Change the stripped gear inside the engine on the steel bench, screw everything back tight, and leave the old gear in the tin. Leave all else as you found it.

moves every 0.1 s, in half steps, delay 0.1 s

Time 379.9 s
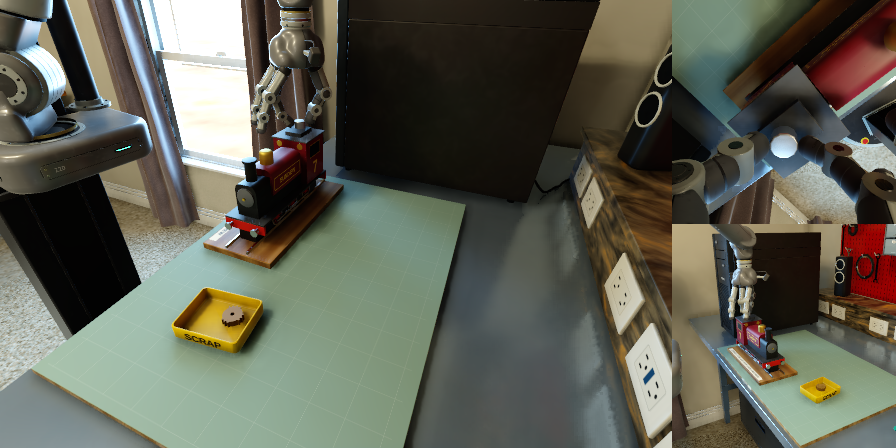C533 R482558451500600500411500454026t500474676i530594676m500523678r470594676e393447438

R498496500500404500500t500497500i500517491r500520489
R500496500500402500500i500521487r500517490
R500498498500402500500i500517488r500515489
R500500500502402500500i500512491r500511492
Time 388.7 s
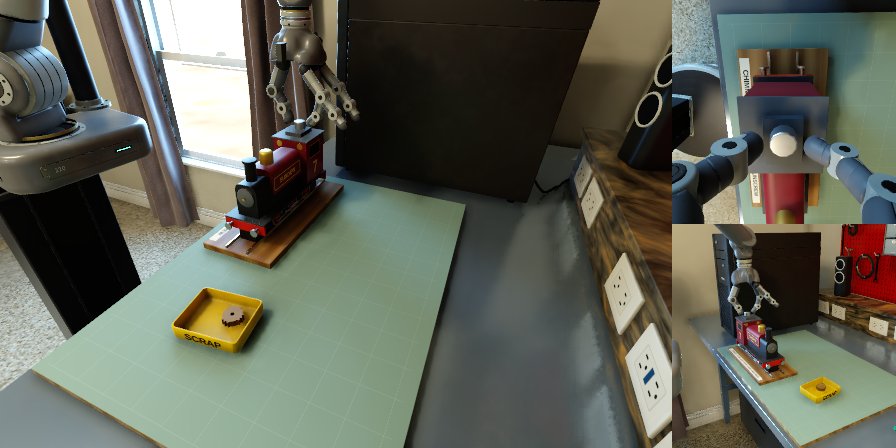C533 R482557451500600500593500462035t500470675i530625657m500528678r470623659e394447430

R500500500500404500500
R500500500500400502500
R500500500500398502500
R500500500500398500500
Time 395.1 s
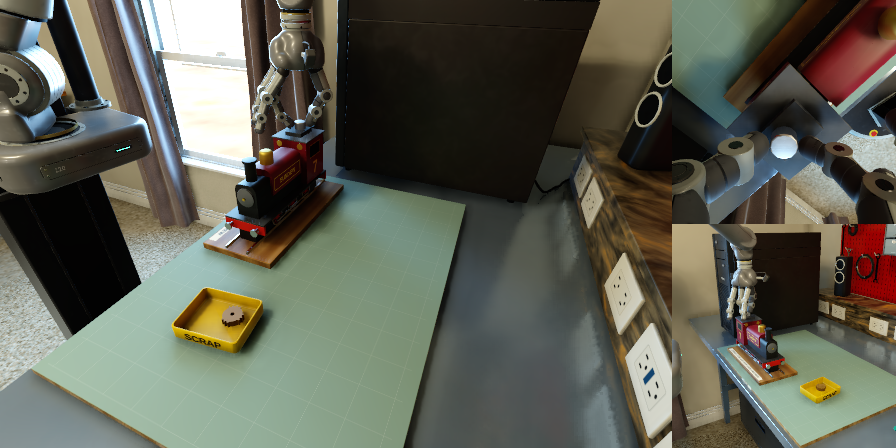C533 R482558451500600500406500465026t500474676i530594676m500523678r470595676e393447440

R498498498500406500500i500520489r500517491
R498496500500402500500r500520488
R500496500500402500500i500516490r500516489
R500498500500402500500i500511492r500513490
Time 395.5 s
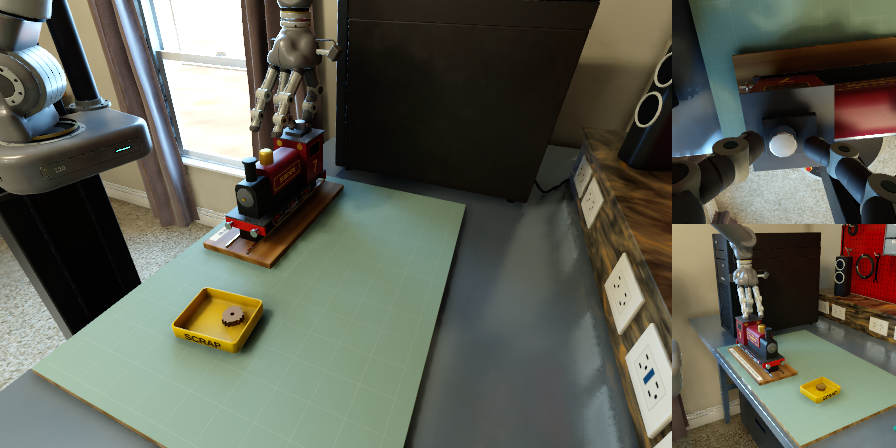C533 R482558451500600500453500412034t500470676i530612666m500528678r470612667e393447437

R500500498500402500500i500510492r500509493
R500500500502404500500r500506495
R500500500502404500500
R500500498500402500500
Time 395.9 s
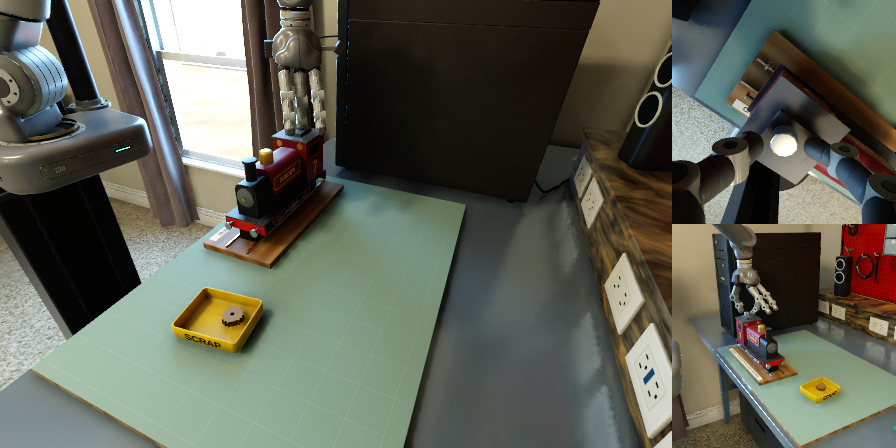C533 R482558451500600500527500404035t500470676i530623658m500528678r470623658e393447434

R500500498500402500500i500501499r500501499
R500500500500402500500
R500500500500404500500
R500500500500404500500
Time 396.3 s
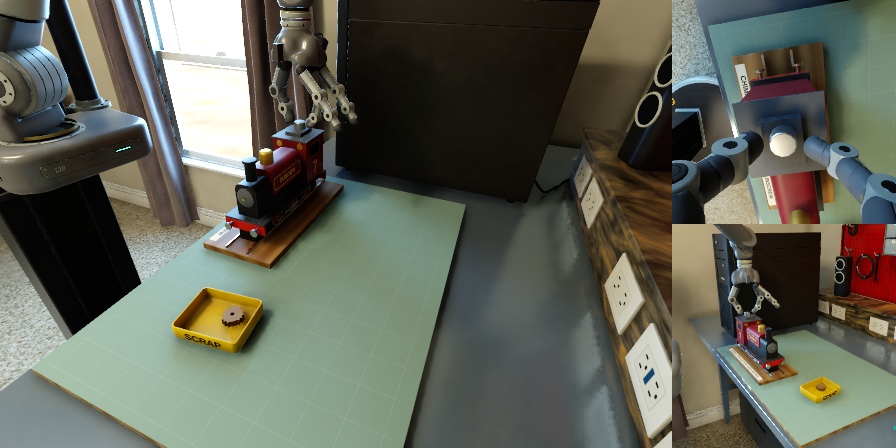C533 R482558451500600500586500449035t500470676i530624657m500528678r470624657e394447431

R500500500500402500500
R500500500500402500500
R500500500500402500500
R500500500500404500500
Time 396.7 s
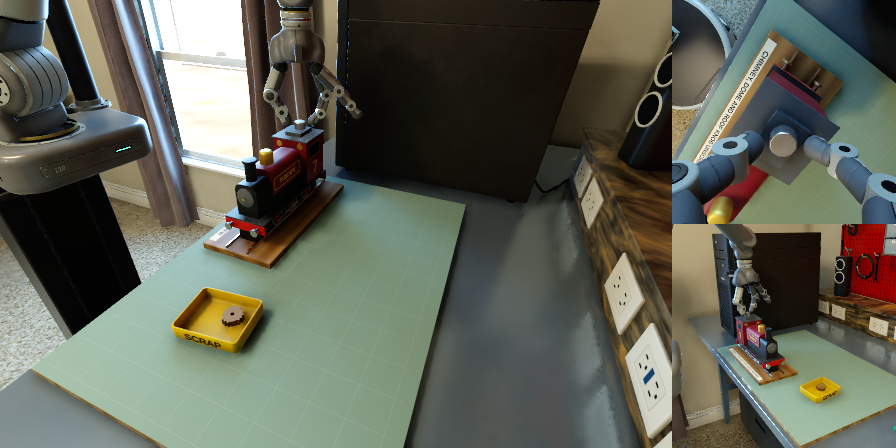C533 R482558451500600500595500532035t500470676i530624657m500528678r470625657e395448427

R500500500500404500500
R500500500500400500500
R498500500500398502500
R498500500500398500500
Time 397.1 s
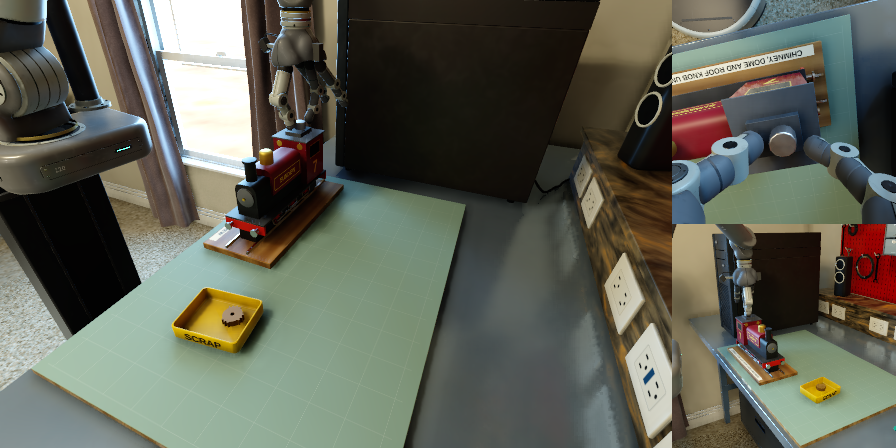C533 R482558451500600500546500589035t500470676i530624657m500528678r470625657e396448424

R500500500500398500500
R500498498500398500500
R500500500500400500500
R500502500500400500500
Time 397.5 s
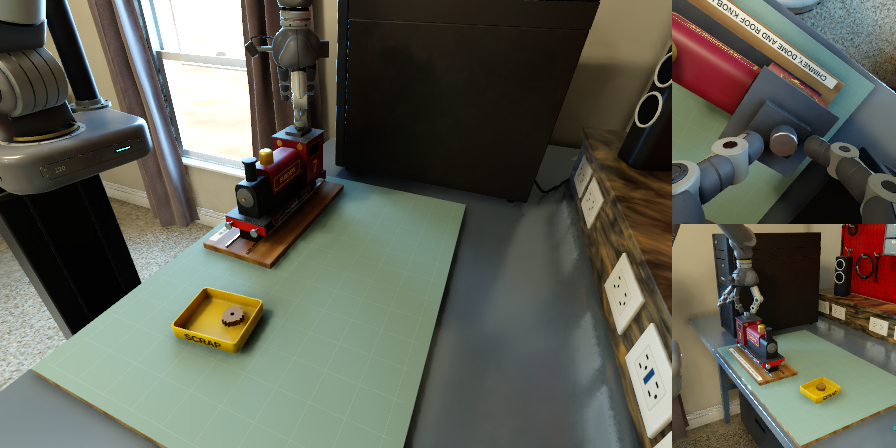C533 R482558451500600500469500595035t500470676i530624657m500528678r470625657e396449420

R500504500500398500500e510508472
R500504498500398500500
R500502498500398500500
R498500500500414500500
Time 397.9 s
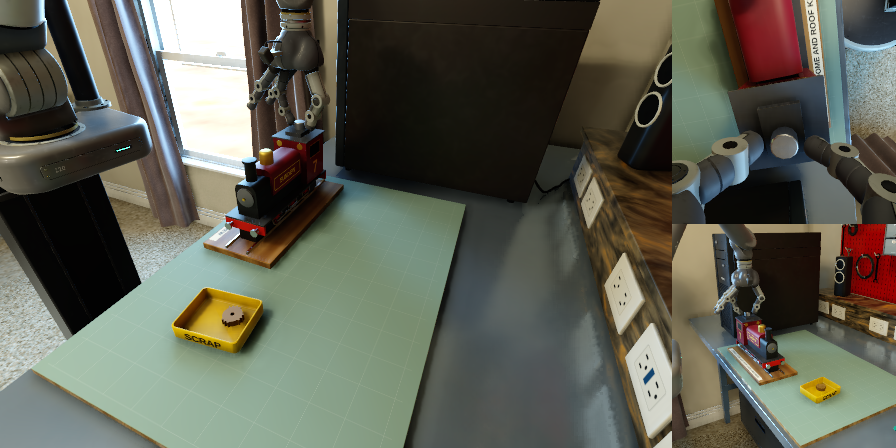C533 R482558451500600500415500553035t500470676i530624657m500528678r470625657e398450416

R500500500500456500500
hold
R500500500500500500500
hold
Rt500505500m500495500
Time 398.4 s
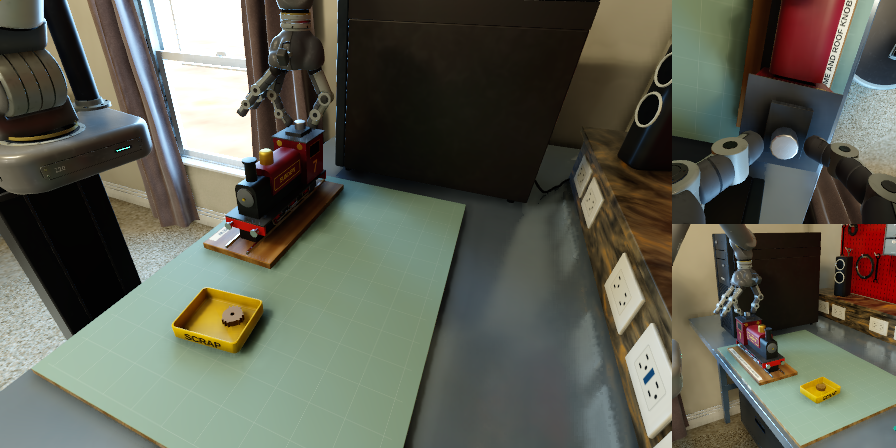C533 R482558451500600500403500525035t500470676i530624657m500528678r470625657e398451413

R500500500500504500500
R500502502500506500500t500505500m500495500
R498500500500506500500t500505500m500495500
R498500500500510500500t500505499i500499501m500492498r500499501
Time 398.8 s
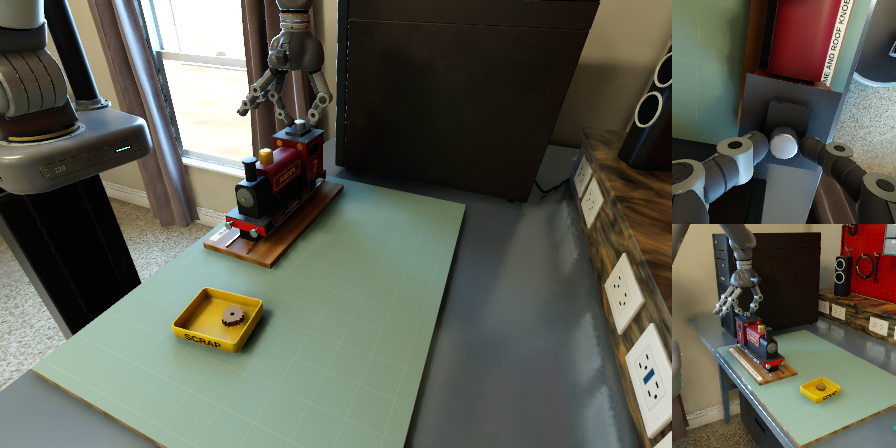C533 R482559451500600500404500528025t500474676i530624657m500523678r470625657e399451413

R500500500500522500500t500513496i500495505m500481493r500494505
R500500500500542500500t500519492i500493506m500473487r500493506
R500500500500572500500t500516493i500493506m500477490r500492506
R500498500500596500500t500516494i500492506m500478491r500492506
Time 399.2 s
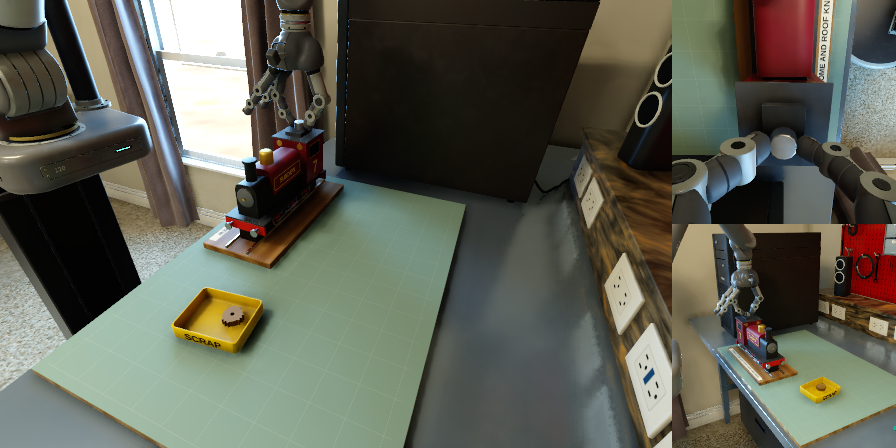C533 R482559451500600500415500552020t500477675i530619662m500520677r470619661e398451414

R500498500500602500500t500515495i500492506r500492506
R498498500500602500500i500492506r500492505
R498498500500602500500i500492505r500492505
R500498500500600500500i500492505m500479492r500492505
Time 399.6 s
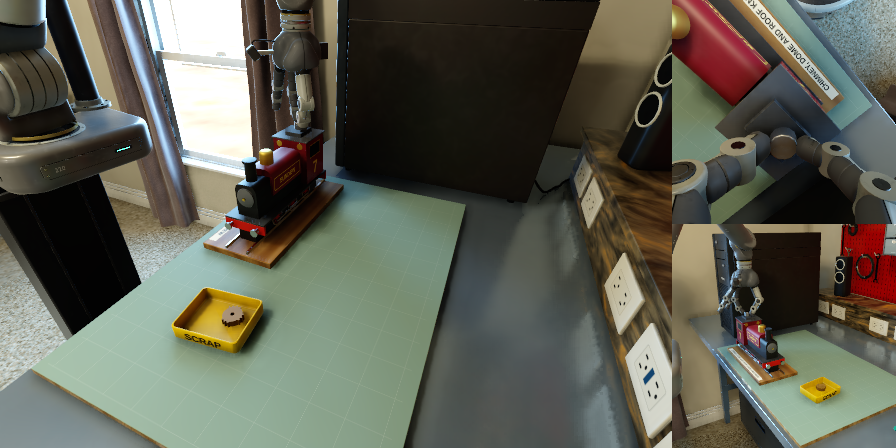C533 R482559451500600500476500597020t500477676i530611668m500520677r470610668e397449419

R500498500500598500500t500514495i500493504m500480492r500492505
R498498500500598500500i500493504r500492505
R498498500500598500500t500513496m500481493r500492504
R500498500500598500500i500495502m500482493
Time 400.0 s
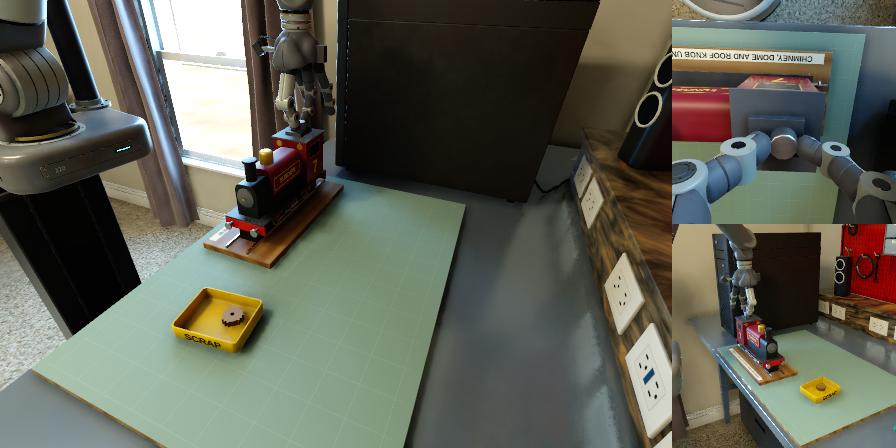C533 R482559451500600500551500586020t500477676i530602673m500520677r470600674e396448423

R500498500500598500500t500512496r500496502
R498498500500598500500i500497501m500483494r500497501
R498500500500598500500t500511496i500496502m500484494
R500500500500598500500t500510496m500485494
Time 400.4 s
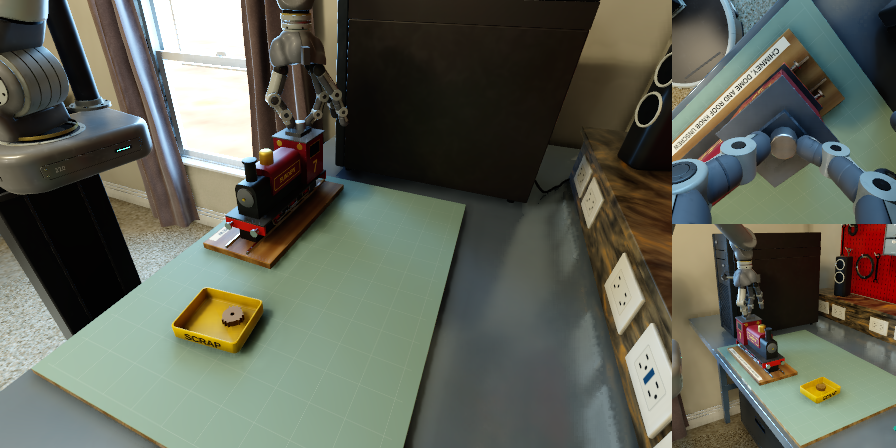C533 R482559451500600500596500527020t500477676i530597675m500520678r470595676e395448426

R500498500500598500500m500485495
R500498500500600500500i500499500m500486495
R498498500500600500500
R500498500500598500500m500485495
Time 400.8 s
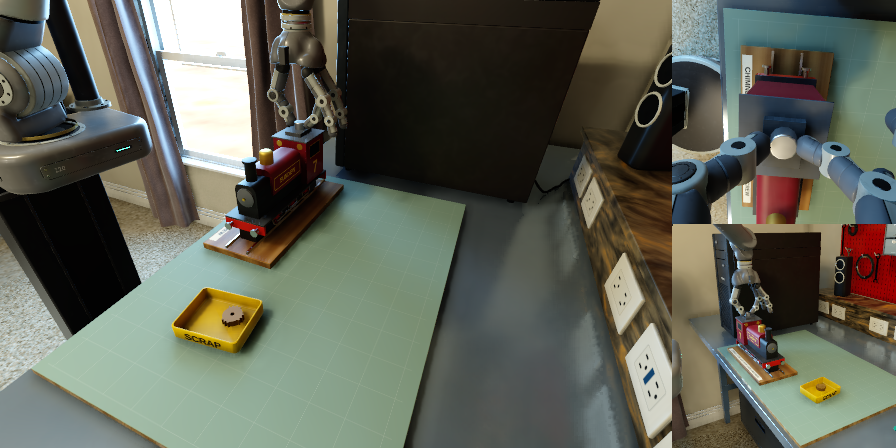C533 R482559451500600500583500444020t500477676i530594676m500520678r470594676e395448430

R500498500500598500500
R500498500500598500500
R498500500500598500500
R498500500500598500500
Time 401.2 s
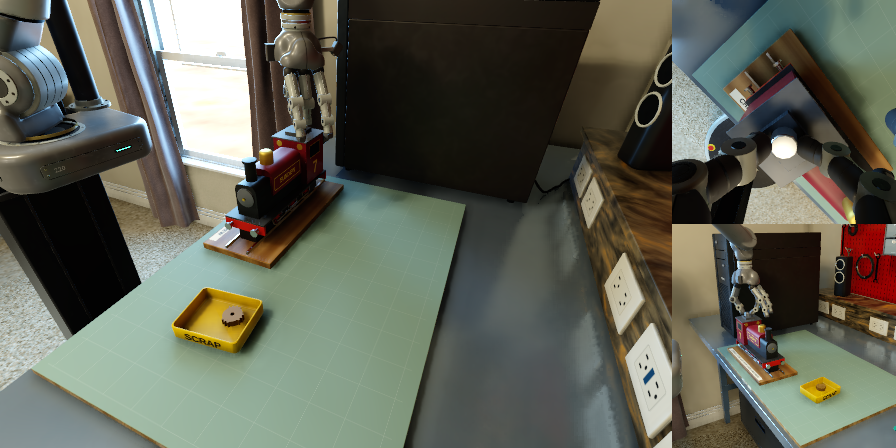C533 R482558451500600500531500405020t500477675i530594676m500521678r470594676e394447433

R500500500500600500500
R500502500498600500500
R500502500498598500500
R500502498500598500500t500509497m500483494
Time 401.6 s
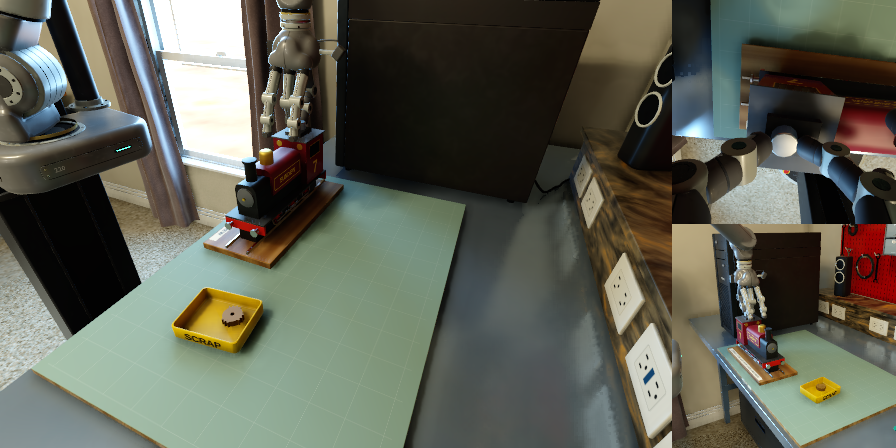C533 R481558451500600500456500410020t500478675i530594676m500521678r470594676e393447436

R500502498500598500500
R502502498500600500500
R500504498500600500500
R500504500500572502500
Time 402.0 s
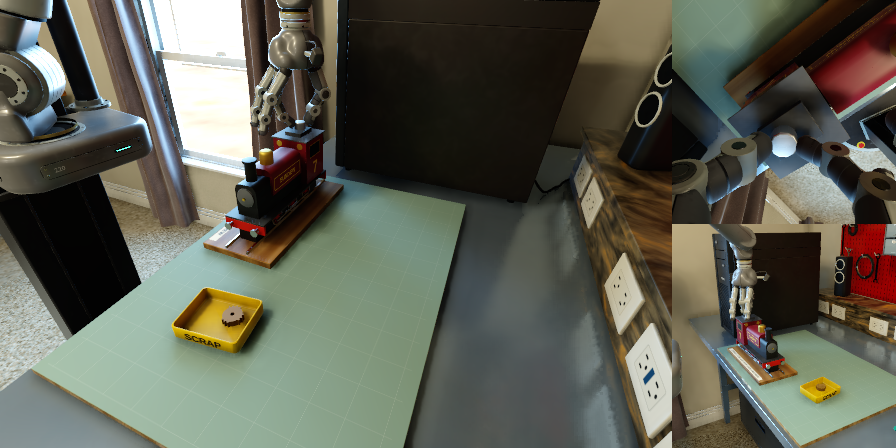C533 R481558451500600501406501465019t500478675i530594676m500520678r470594676e393447439

R500504496498532502500
Rm500485494
hold
R500504498t500508498m500486495
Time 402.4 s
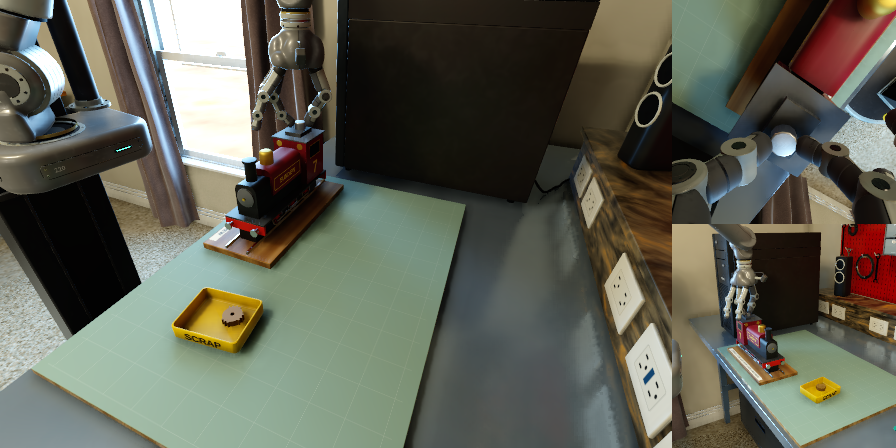C533 R481558451500600500401500488019t500478675i530594676m500520678r470594676e392447440

R500504498500498500500t500504499m500493498
R500504498500496500500t500499500m500500501
Rt500498500m500501500
Rt500497500m500502500
R500496498t500496500m500503499
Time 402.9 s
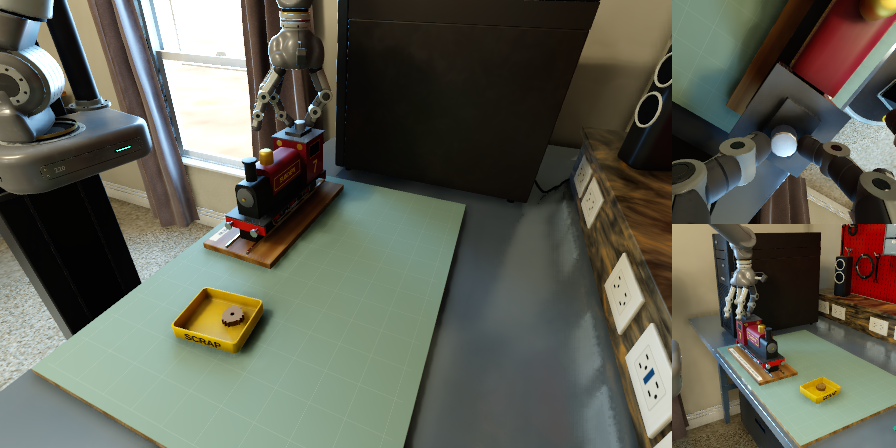C533 R482558451500600500401500487022t500476675i530594676m500522679r470594676e392447440

R498486498t500491500i500510495m500510499r500510495
R498472500t500483500i500517491m500517499r500517491
R500462500500498500500t500477500i500517491m500523500r500517491
R500448500500474500500t500473500i500516489m500526500r500516490
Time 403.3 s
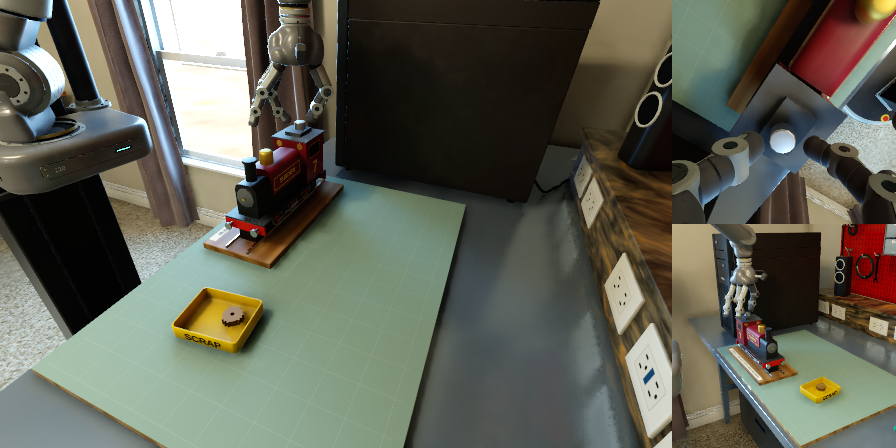C533 R481555451500600500401500487039t500468676i530602672m500531678r470602672e391447440

R502434500500438500500t500471500i500514489m500527500r500514490
R500428498500418500500t500472500i500511491m500528500r500511491
R500428498500414500500t500470500m500528500r500507494
R500430500500416500500t500469499i500504497m500522501
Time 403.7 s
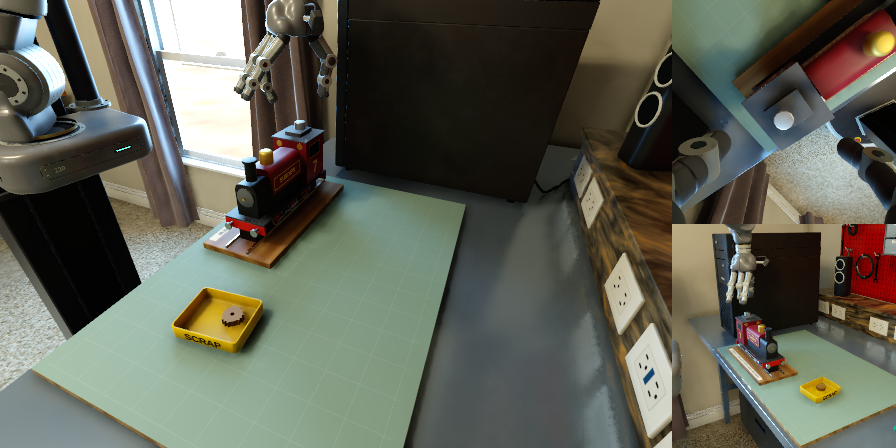C533 R481542451500600500414500449103t500437676i530621660m500563678r470621661e387445437

R500440502500428502500t500479500m500519500r500502498
R500454500500444502500m500511499
R500478500500470500500t500496499m500505499r500501499
R500494500
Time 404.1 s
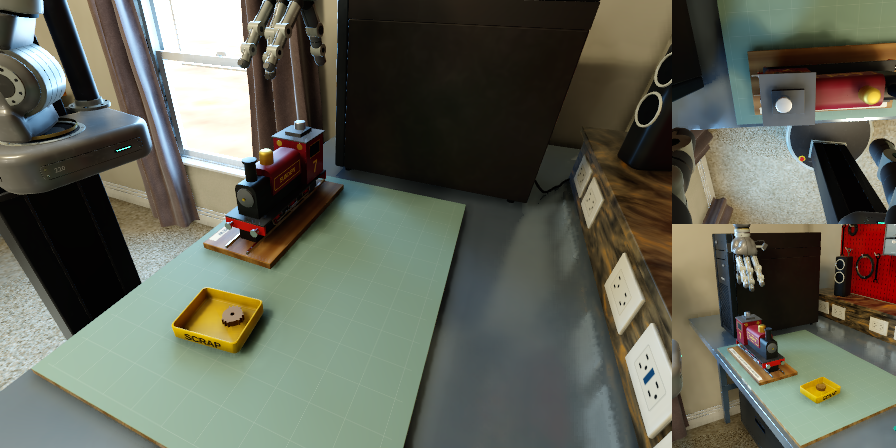C533 R481528451500600500454500411152t500408676i530625657m500590678r470624657e385444435

Rt500499499
hold
hold
hold
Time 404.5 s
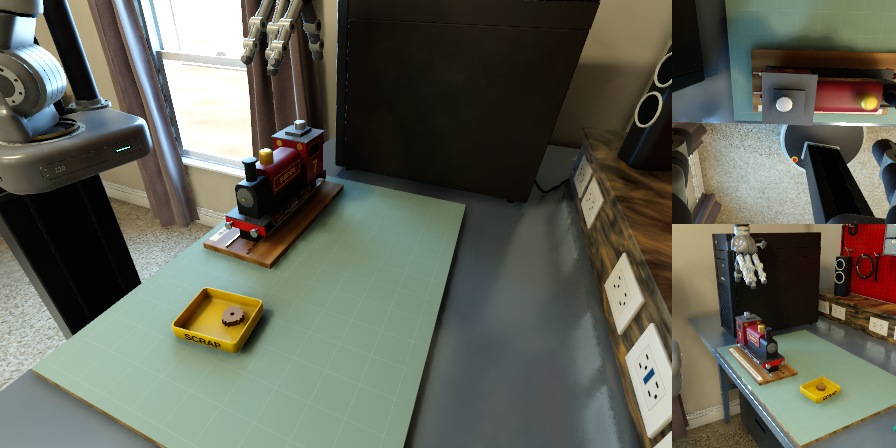C533 R482527451500600500457500410152t500407676i530625657m500590678r470624657e385444435

hold
hold
hold
hold
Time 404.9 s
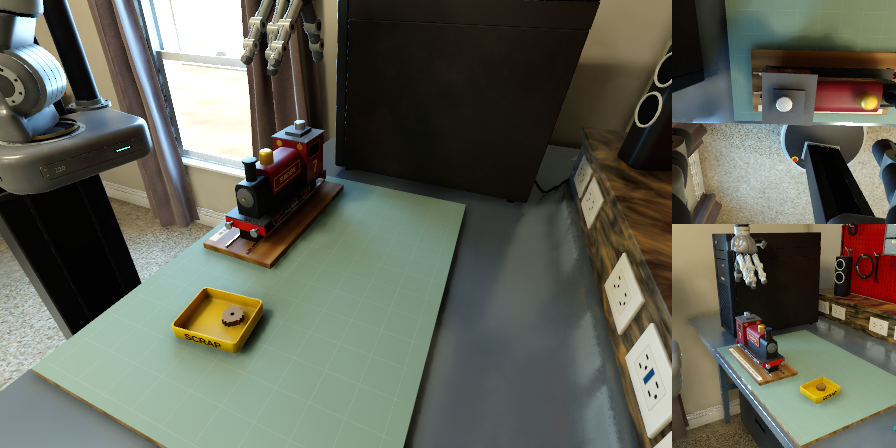C533 R482527451500600500457500410152t500407676i530625657m500590678r470624657e385444435

hold
hold
hold
hold
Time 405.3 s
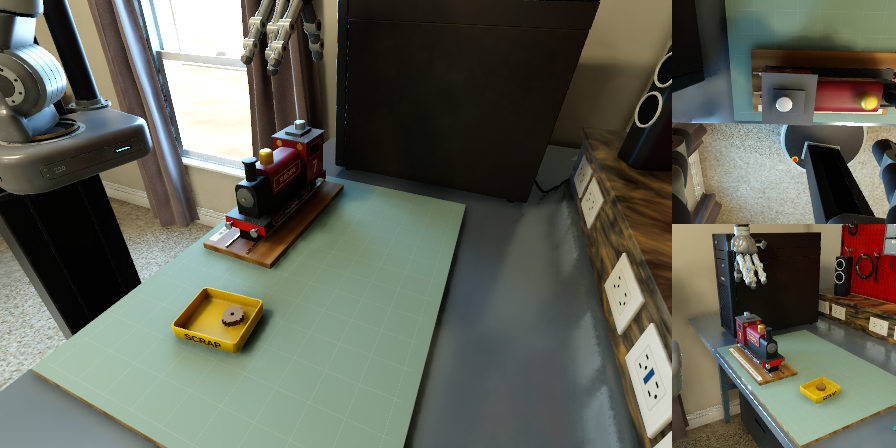C533 R481527451500600500456500410152t500407676i530625657m500590678r470624657e385444435

done
